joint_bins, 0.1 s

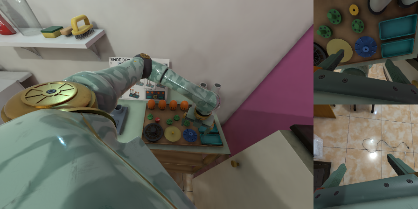R joints -21 -4 50 31 120 21 116, -203 -389 499, -41 -35 -84, -84 49 21, 110. L joints 82 35 -100 102 102 -90 118, 443 149 878, -1 0 -100, 38 -92 0, 110. Torso joints 357. Base. Head 50 49. Camera 109 60 1391, 43 50 -75, 76 -65 0

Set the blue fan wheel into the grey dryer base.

128 128 128 128 128 128 128 255 125 127 128 125 125 130 126 169 128 128 128 128 128 128
